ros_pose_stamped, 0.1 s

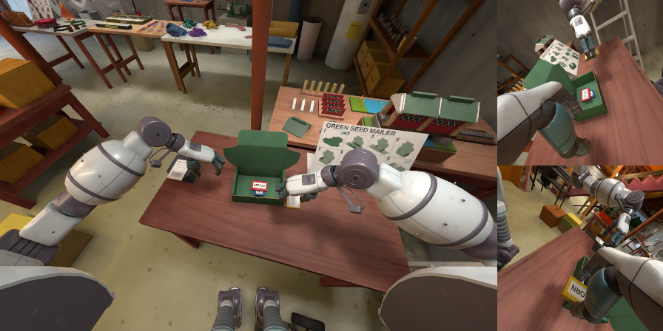R 389 -168 169, 11 -1 -99, 15 99 0, 45, tips 21 24 153, 29 90 155, 5 90 155. L 503 170 174, 0 0 -100, -17 98 0, 58, tips 21 -19 154, 30 -97 155, 6 -97 155. Base. Head 0 54. Camera 122 0 744, 59 0 -81, 0 -100 0
right_pose: {position: {x: 0.3894, y: -0.1684, z: 0.1693}, orientation: {x: 0.073, y: 0.996, z: -0.002, w: 0.056}}
right_gripper: {position: 0.0454}
right_thumb: {thumb_x: 0.0205, thumb_y: 0.0242, thumb_z: 0.1531}
right_index: {index_x: 0.0289, index_y: 0.0898, index_z: 0.1545}
right_middle: {middle_x: 0.0055, middle_y: 0.0903, middle_z: 0.1548}
left_pose: {position: {x: 0.5029, y: 0.1696, z: 0.1740}, orientation: {x: 0.088, y: -0.996, z: -0.001, w: 0.001}}
left_gripper: {position: 0.0580}
left_thumb: {thumb_x: 0.0213, thumb_y: -0.0187, thumb_z: 0.1535}
left_index: {index_x: 0.0296, index_y: -0.0970, index_z: 0.1548}
left_middle: {middle_x: 0.0056, middle_y: -0.0971, middle_z: 0.1547}
base: {forward: 0.0000, left: 0.0000, turn_left: 0.000}
head: {pan: 0.000, tilt: 0.942}

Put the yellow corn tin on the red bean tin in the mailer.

right_pose: {position: {x: 0.4014, y: -0.1554, z: 0.1663}, orientation: {x: 0.073, y: 0.996, z: -0.002, w: 0.056}}
right_gripper: {position: 0.0308}
right_thumb: {thumb_x: 0.0227, thumb_y: 0.0612, thumb_z: 0.1421}
right_index: {index_x: 0.0289, index_y: 0.0656, index_z: 0.1483}
right_middle: {middle_x: 0.0059, middle_y: 0.0758, middle_z: 0.1505}
left_pose: {position: {x: 0.5029, y: 0.1698, z: 0.1743}, orientation: {x: 0.088, y: -0.996, z: -0.001, w: 0.001}}
left_gripper: {position: 0.0582}
left_thumb: {thumb_x: 0.0214, thumb_y: -0.0183, thumb_z: 0.1535}
left_index: {index_x: 0.0295, index_y: -0.0967, index_z: 0.1548}
left_middle: {middle_x: 0.0056, middle_y: -0.0972, middle_z: 0.1547}
base: {forward: 0.0000, left: 0.0001, turn_left: 0.000}
